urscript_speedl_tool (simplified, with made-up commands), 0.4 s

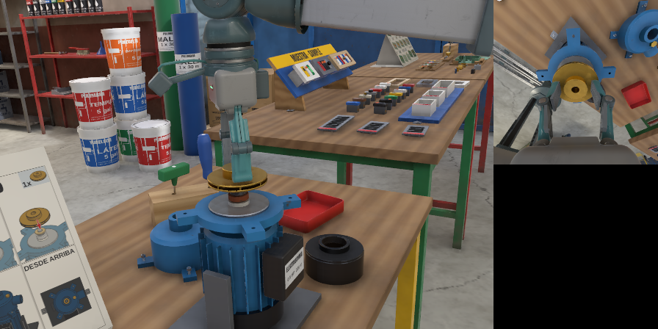R -24 201 610, 0 100 0, -24 0 97, 53. Base. Camera 451, -2 31 95, 100 5 0

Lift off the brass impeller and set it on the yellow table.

speedl(in_tool([0.000, 0.000, 0.000, 0.00, 0.00, 0.41]), a=5)
rq_move(229)
set_base([0.000, 0.000, 0.000])
